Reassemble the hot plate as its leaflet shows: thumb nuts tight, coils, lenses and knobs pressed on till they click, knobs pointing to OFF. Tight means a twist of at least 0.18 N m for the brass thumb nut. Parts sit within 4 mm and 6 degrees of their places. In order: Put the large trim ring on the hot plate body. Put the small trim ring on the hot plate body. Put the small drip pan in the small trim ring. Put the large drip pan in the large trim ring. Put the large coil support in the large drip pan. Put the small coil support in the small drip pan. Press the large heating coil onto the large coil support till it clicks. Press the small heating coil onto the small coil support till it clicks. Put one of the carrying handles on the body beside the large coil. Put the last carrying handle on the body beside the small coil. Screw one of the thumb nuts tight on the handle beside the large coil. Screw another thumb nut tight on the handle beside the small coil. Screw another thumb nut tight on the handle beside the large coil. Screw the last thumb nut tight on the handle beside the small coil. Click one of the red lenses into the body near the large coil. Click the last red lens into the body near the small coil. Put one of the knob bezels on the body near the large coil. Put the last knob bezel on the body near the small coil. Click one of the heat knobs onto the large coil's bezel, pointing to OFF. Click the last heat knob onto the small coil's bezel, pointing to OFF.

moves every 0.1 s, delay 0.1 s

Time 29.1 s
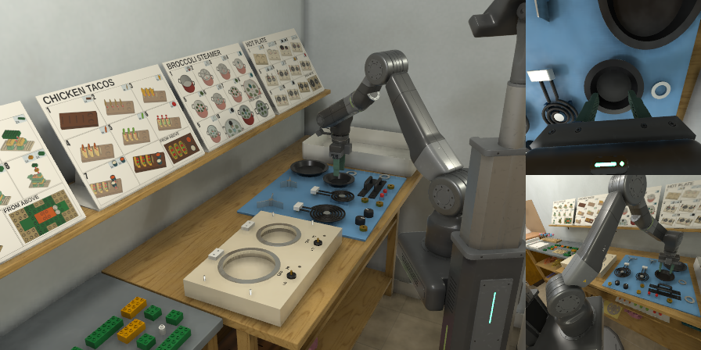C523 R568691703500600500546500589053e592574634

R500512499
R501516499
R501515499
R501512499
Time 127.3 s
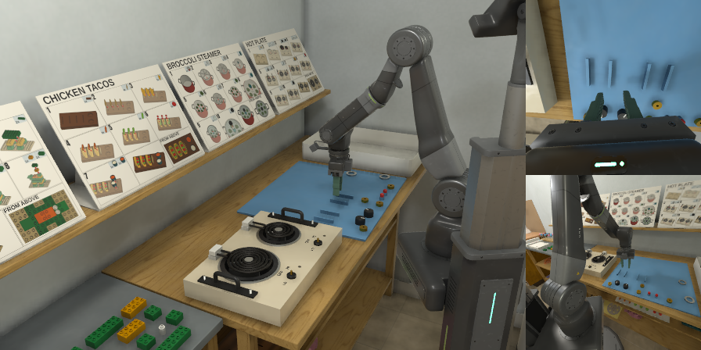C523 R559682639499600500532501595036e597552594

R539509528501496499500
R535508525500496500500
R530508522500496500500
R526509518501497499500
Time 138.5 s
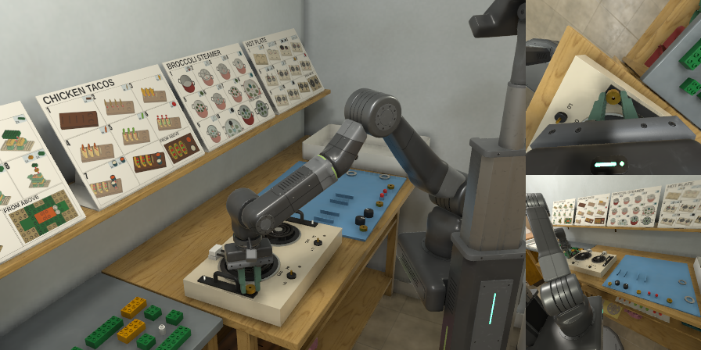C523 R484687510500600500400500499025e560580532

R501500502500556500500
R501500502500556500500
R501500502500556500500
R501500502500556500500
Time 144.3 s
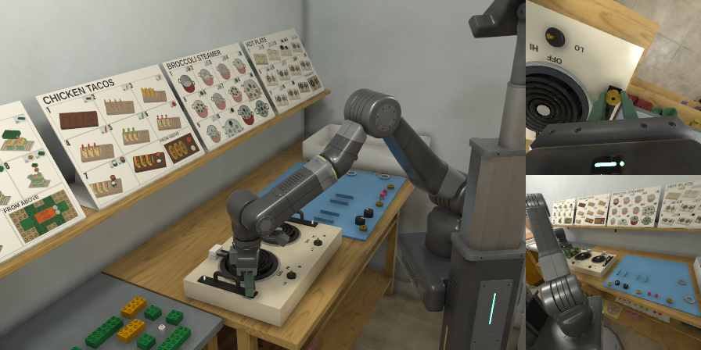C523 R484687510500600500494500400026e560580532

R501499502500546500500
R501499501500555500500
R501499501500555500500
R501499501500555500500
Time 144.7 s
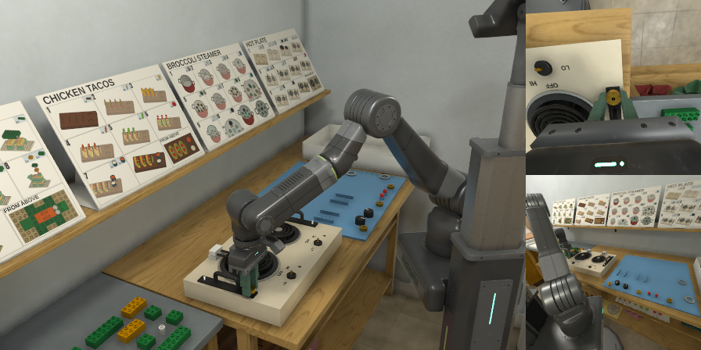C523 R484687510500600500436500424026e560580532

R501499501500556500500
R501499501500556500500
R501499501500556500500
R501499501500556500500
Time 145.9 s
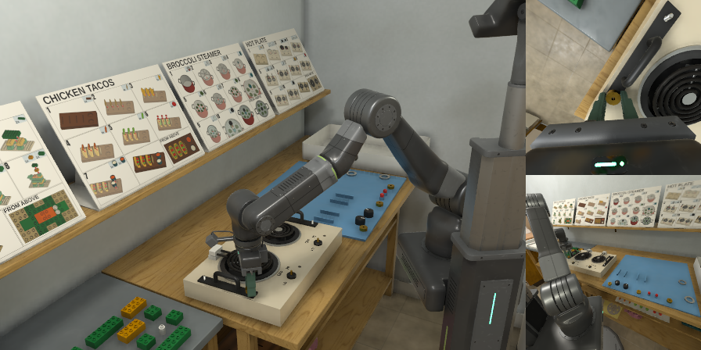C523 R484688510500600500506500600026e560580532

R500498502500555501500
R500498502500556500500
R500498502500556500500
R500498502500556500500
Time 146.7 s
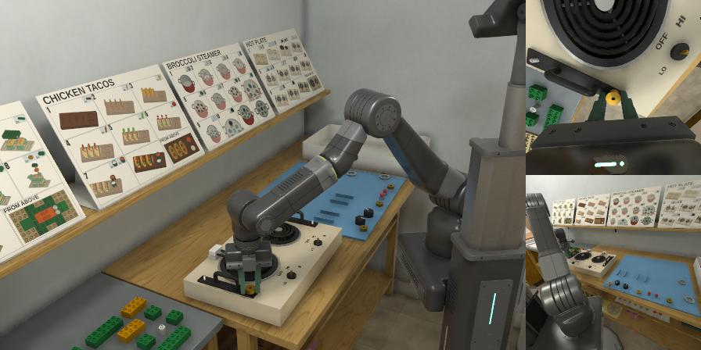C523 R484688509500600500599500486026e560580532

R501498502500552500510
R501498502500538500507
R501498502500521500500
R501498502500509500500
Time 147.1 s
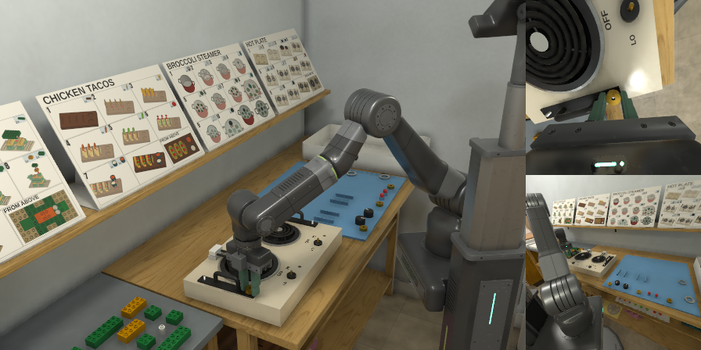C523 R484688509500600500572500431026e560580532

hold
hold
hold
hold
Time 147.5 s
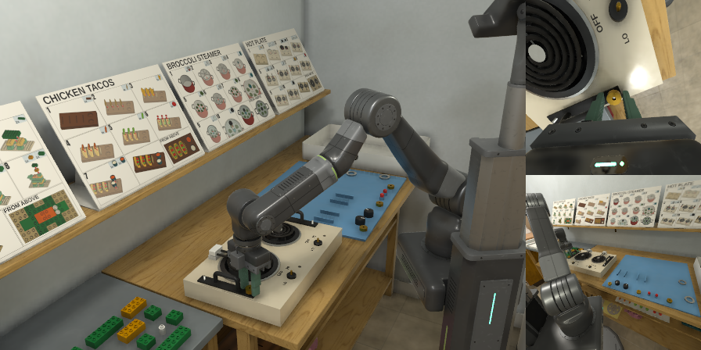C523 R484687510500600500567500425033e560580532

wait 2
R501499501500477500500
R501499501500455500500
R501499501500446500500
R501499501500444500500
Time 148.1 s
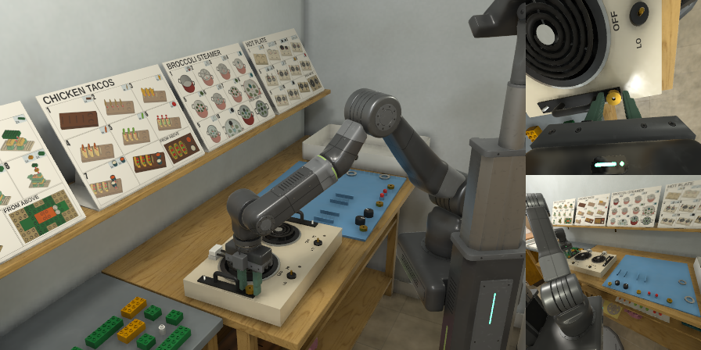C523 R484687510500600500591500460033e560580532

R501499501500444500500
R501499501500444500500
R501500501500444500500
R501500501500444500500
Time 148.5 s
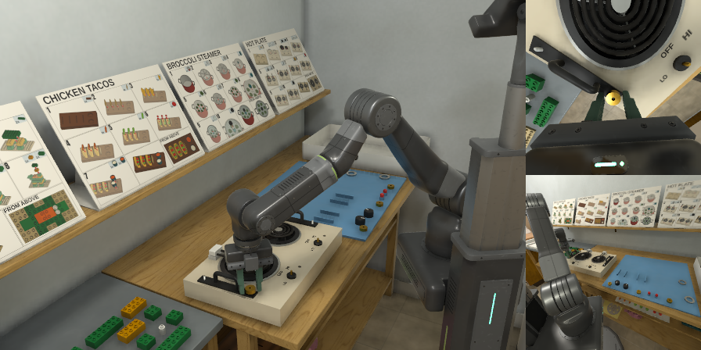C523 R484687510500600500591500541033e560580532

R501499501500444500500
R501499501500445500500
R501499501500445500500
R501499501500444500500
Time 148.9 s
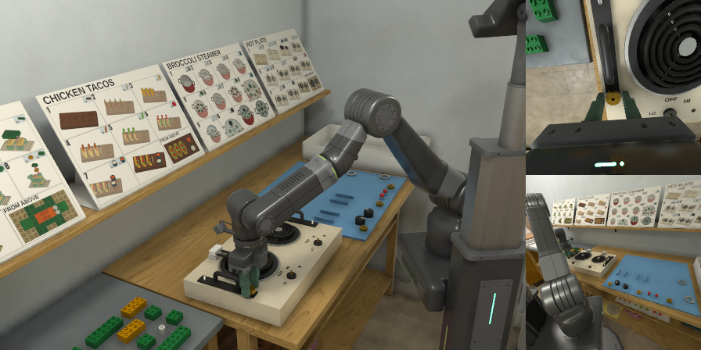C523 R484687510500600500541500591033e560580532

R501499501500444500500
R501499501500444500500
R501499501500444500500
R501499501500444500500
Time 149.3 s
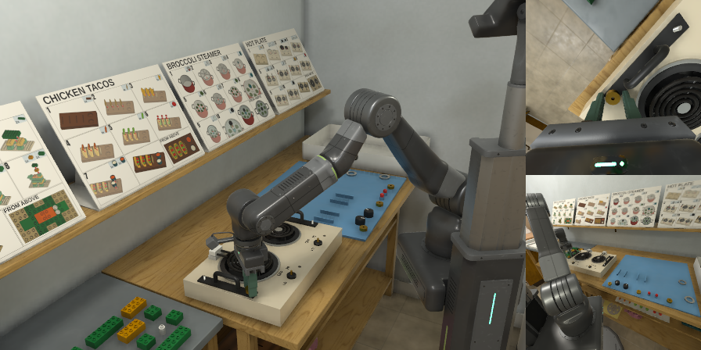C523 R484687510500600500451500587033e560580532

R501499501500444500500
R501499501500445500500
R501499501500445500500
R501499501500444500500
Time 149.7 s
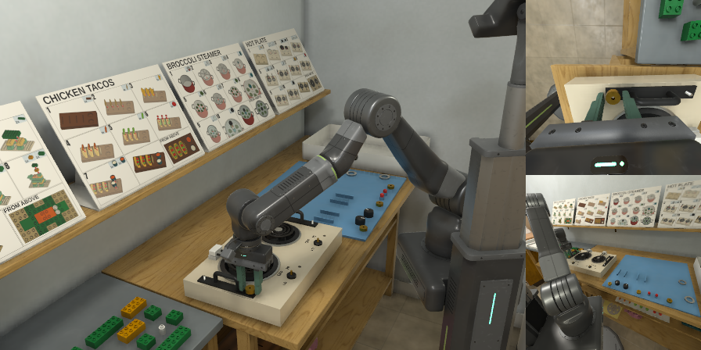C523 R484687510500600500403500523033e560580532

R501499501500444500500
R501500500500444501500
R501500500500444501500
R501499501500444500500
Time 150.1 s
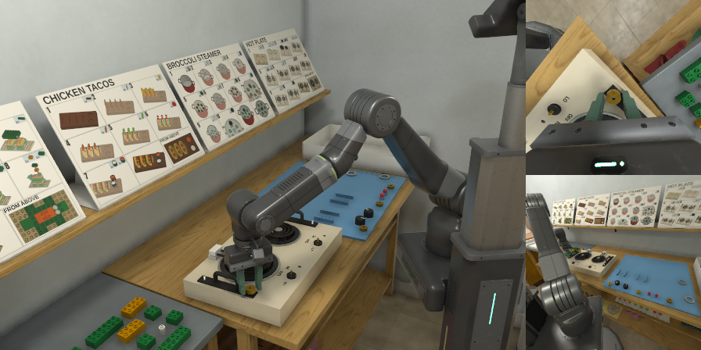C523 R484687510500600500412500452033e560580532

R500499502500445500500
R500499501500448500467
R501499501500462500500
R501499501500478500500
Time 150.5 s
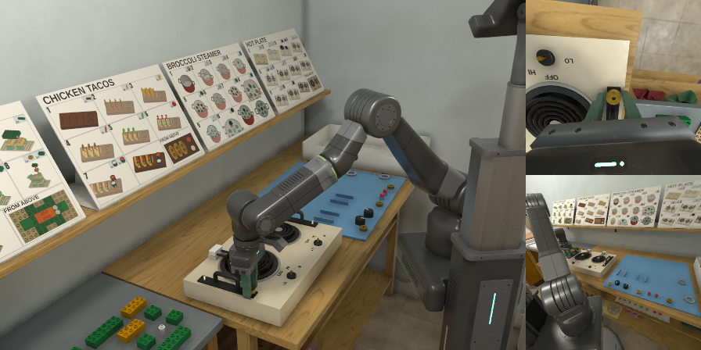C523 R484687510500600500482500402033e560580531

R501499501500491500500
hold
hold
R501499502500523500500
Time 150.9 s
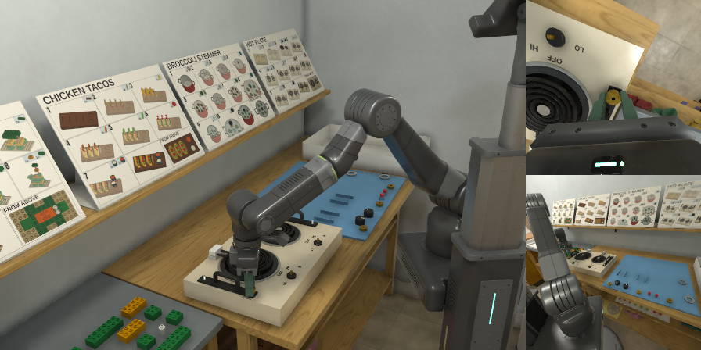C523 R484687510500600500494500400026e560580531

R501499502500546500500
R501499501500555500500
R501499501500556500500
R501499501500556500500
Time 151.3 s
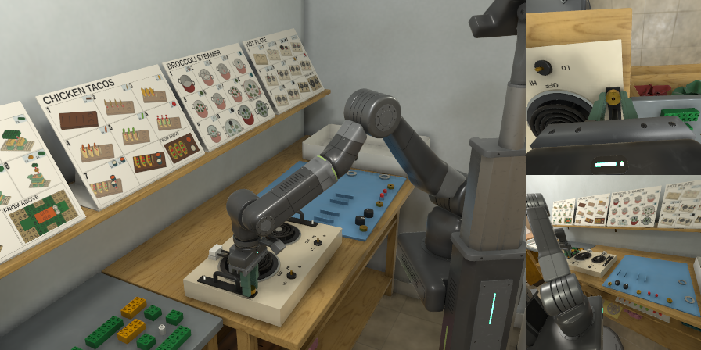C523 R484687510500600500444500417026e560580531

R501499501500556500500
R501499501500556500500
R501499501500555500500
R501499501500555500500
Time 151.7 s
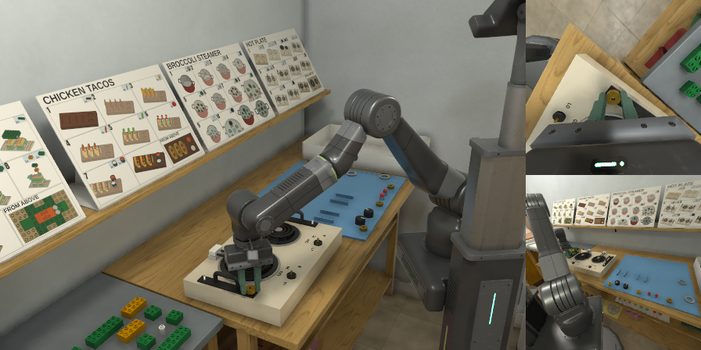C523 R484688510500600500401500486026e560580532

R501499501500556501500
R501499501500556501500
R501499501500556500500
R501499501500556500500
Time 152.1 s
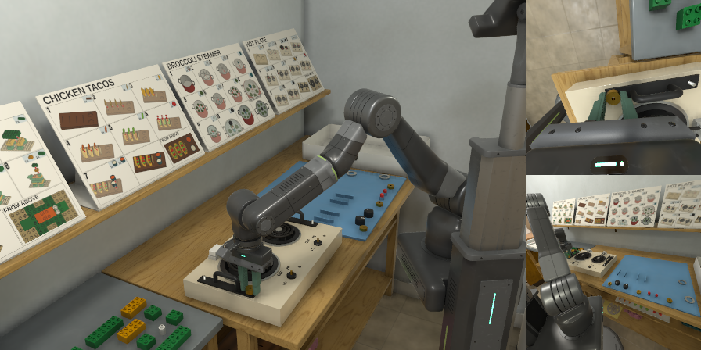C523 R484688510500600500422500563026e560580532

R500499502500556500500
R500499502500556500500
R500498502500556500500
R501498501500556500500
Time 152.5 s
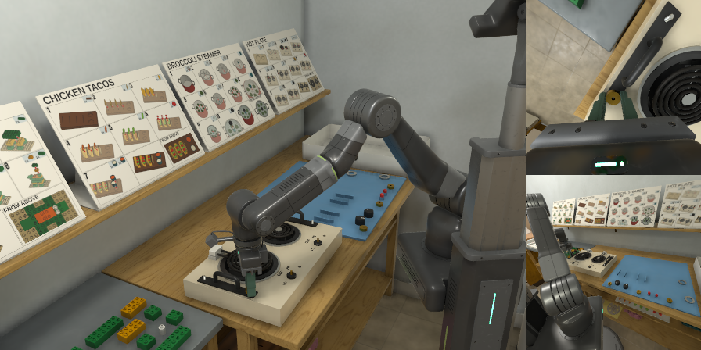C523 R484688510500600500505500600026e560580532

R501498502500556500500
R501498502500556500500
R501498502500556500500
R501498502500556500500
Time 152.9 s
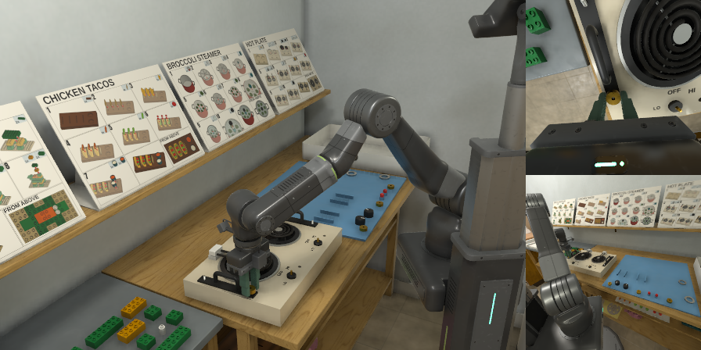C523 R484688510500600500577500563026e560580532

R501498502500556500500
R501498502500556500500
R501498502500555500500
R501498502500555500500
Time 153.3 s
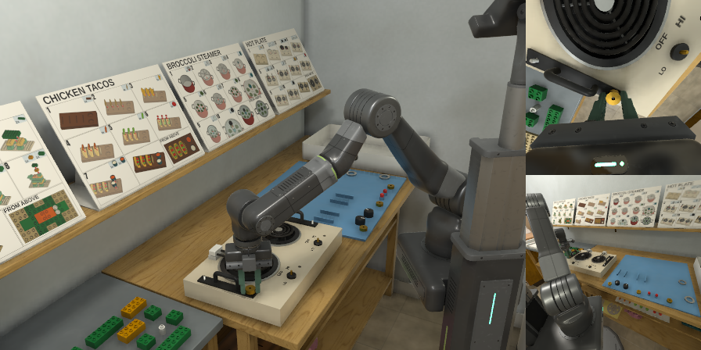C523 R484688510500600500599500486026e560580532

R501498502500552500510
R501498502500538500507
R501498502500522500500
R501498502500509500500
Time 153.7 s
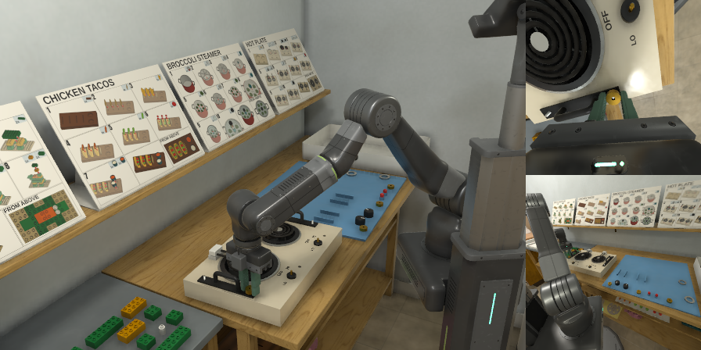C523 R484688510500600500573500431030e560580532

hold
R501500500500500500500
hold
hold
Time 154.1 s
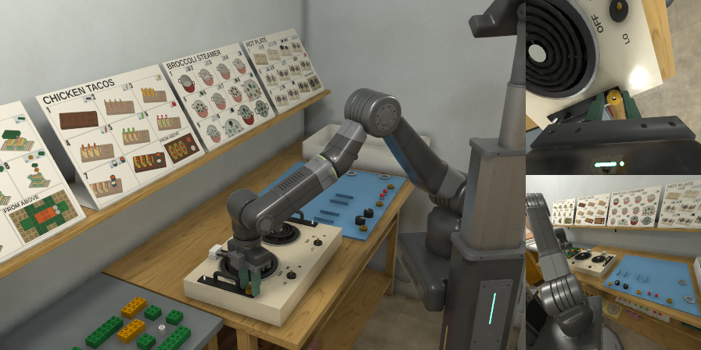C523 R484687510500600500567500425033e560580532

hold
R501499501500477500500
R501499501500454500500
R501499501500445500500
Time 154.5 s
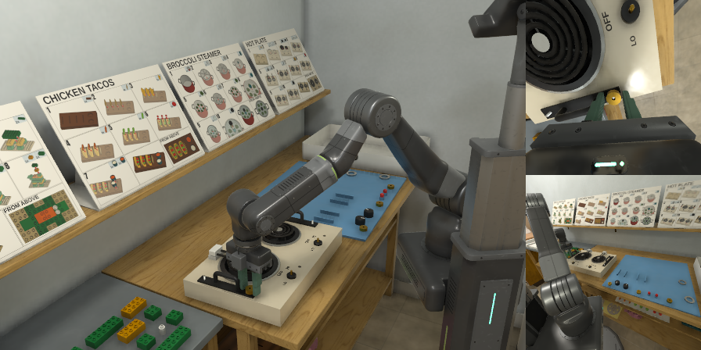C523 R484687510500600500587500451033e560580532

R501499501500445500500
R501499501500445500500
R501499501500444500500
R501499501500444500500
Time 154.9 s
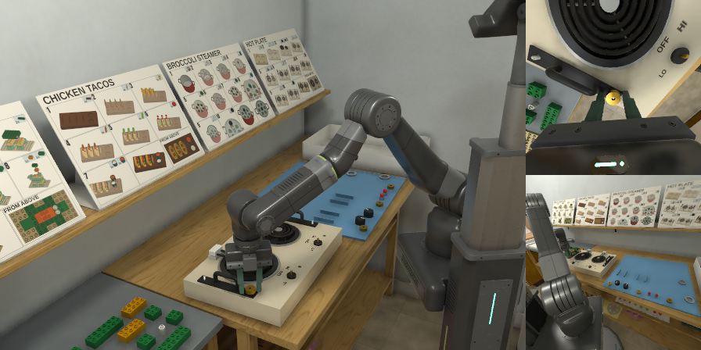C523 R484687510500600500595500531033e560580532

R501499501500444500500
R501499501500444500500
R501499501500444500500
R501499501500445500500
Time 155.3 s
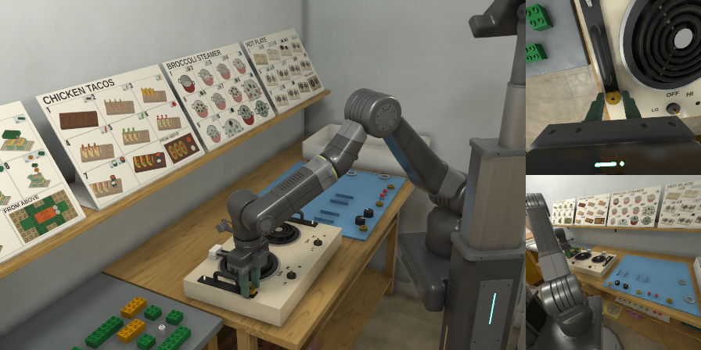C523 R484687510500600500541500591033e560580532

R501499501500445500500
R501500501500444500500
R501500501500444500500
R501499501500444500500
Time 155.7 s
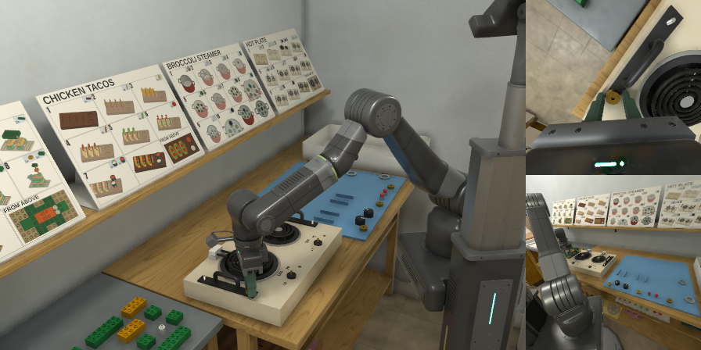C523 R484688510500600500460500592033e560580532

R501499501500444500500
R501499501500444500500
R500499501500444500500
R500499501500445500500
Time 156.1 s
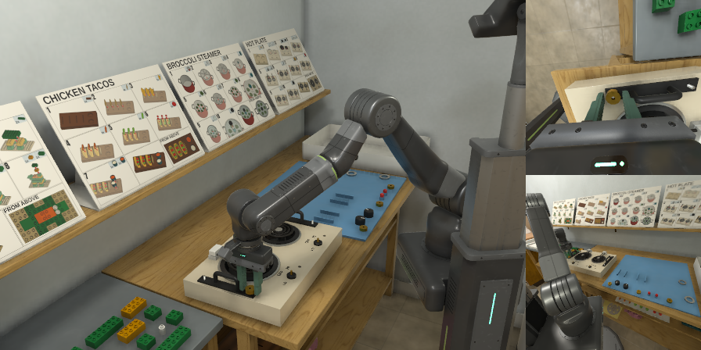C523 R484687510500600500405500532033e560580532

R501499501500445500500
R501499501500444500500
R501499501500444500500
R501499501500444500500
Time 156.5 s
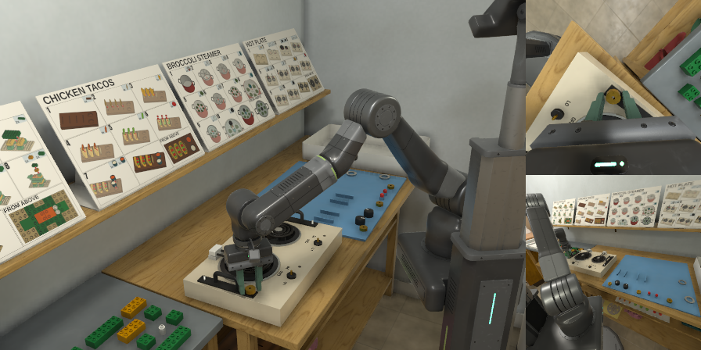C523 R484687510500600500408500461033e560580532

R501499501500444500500
R501499501500445500500
R501499500499448500467
R501499500499462500500
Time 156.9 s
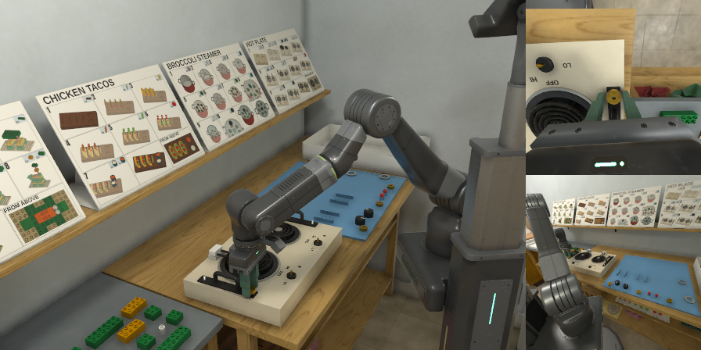C523 R484687510500600501466501406033e560580532

R501499501500478501500
R501499501500491501500
hold
R501499502500500500500
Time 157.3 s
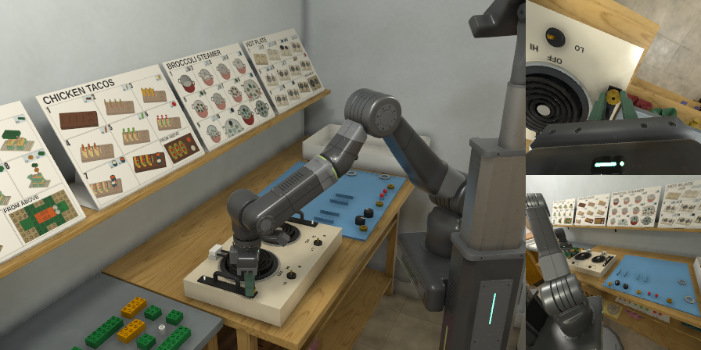C523 R484687510500600500494500400025e561580532

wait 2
R501499502500517500500
R501499501500535500500
R501499501500547500500
R501499501500553500500
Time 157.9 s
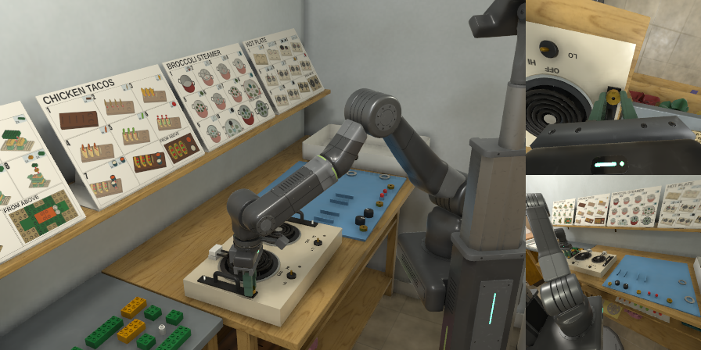C523 R484687510500600500462500408024e561580532

R501499502500555500500
R501499502500555500500
R501499502500556500500
R501499502500556500500
